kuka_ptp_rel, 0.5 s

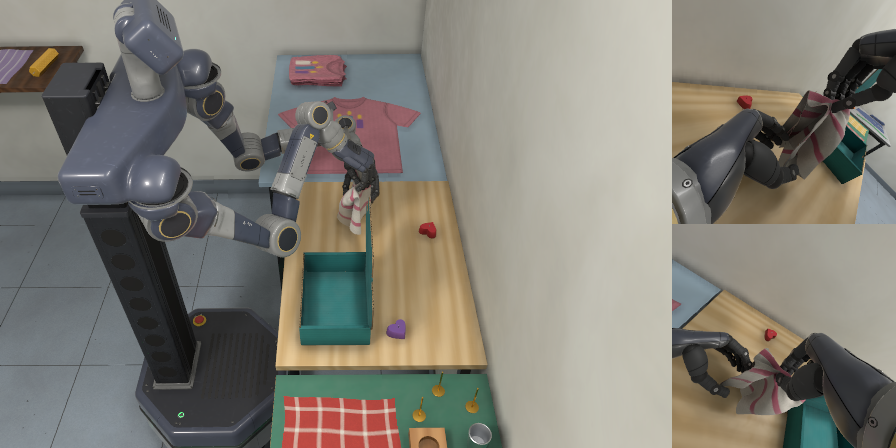R joints -32 53 -25 81 -12 -110 53, 487 109 185, 0 0 -100, 99 -14 0, 0, tips 16 44 122, 16 59 126, 3 56 126, -13 49 121, -28 51 109. L joints 50 30 -40 69 91 -88 -10, 481 160 89, -37 -85 -38, -92 39 0, 40, tips 15 -19 124, 21 -74 126, 4 -74 125, -12 -75 121, -28 -77 109. Torso joints 548. Base. Camera 427 -1057 1178, 0 71 -70, 100 -1 -1

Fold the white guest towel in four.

R: PTP_REL {A1 0.04, A2 -0.03, A3 0.00, A4 0.14, A5 0.00, A6 -0.06, A7 -0.03}
L: PTP_REL {A1 -0.81, A2 11.39, A3 0.22, A4 -5.36, A5 -0.84, A6 -5.63, A7 -4.75}
L: GRIP(40.4)
